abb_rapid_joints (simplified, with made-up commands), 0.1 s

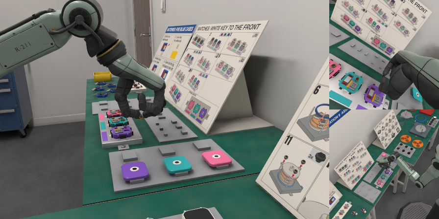R joints -9 7 106 11 -80 -10, 576 140 847, -9 6 -99, 93 37 -6, 0, tips 22 42 129, 24 67 131, 8 53 84, -13 49 75. Torso joints 672. Camera 709 -461 1050, -12 95 -28, 99 12 -3
MoveAbsJ [-8.7,6.8,105.5,11.4,-80.5,-10.0], v10, fine, tool0;
g_MoveTo 0.0;
Set_thumb [22.0,42.5,128.9];
Set_index [24.5,67.5,131.1];
Set_middle [8.3,52.5,84.5];
Set_ring [-13.3,48.7,74.9];
Set_torso [671.5];

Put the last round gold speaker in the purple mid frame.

MoveAbsJ [-6.9,4.5,108.4,11.5,-84.2,-11.3], v300, fine, tool0;
g_MoveTo 0.1;
Set_thumb [22.1,44.2,128.2];
Set_index [24.7,65.9,130.4];
Set_middle [8.2,52.4,84.9];
Set_ring [-13.3,48.7,74.8];
